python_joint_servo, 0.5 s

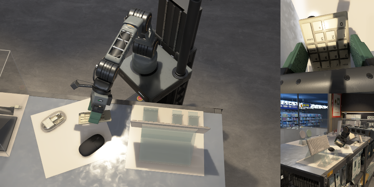R joints -30 17 71 -7 57 -111, 563 268 92, 56 20 -81, -45 -75 -49, 82. Torso joints 529. Camera 886 878 1251, -38 -41 -83, -77 64 3
arm.servo_j([-0.523, 0.294, 1.234, -0.126, 0.991, -1.943])
arm.gripper.move(0.082)
torso.move(0.529)

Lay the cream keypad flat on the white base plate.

arm.servo_j([-0.469, 0.523, 0.998, -0.271, 1.050, -2.593])
arm.gripper.move(0.076)
